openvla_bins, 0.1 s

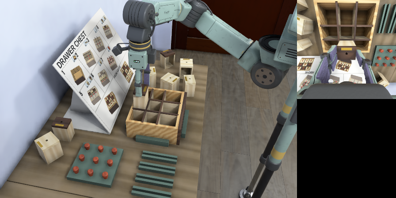R -25 -43 923, 0 77 64, -21 63 -75, 51. Base. Camera 720, 0 -76 -65

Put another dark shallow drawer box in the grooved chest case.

128 135 134 128 128 128 87 128 128 128
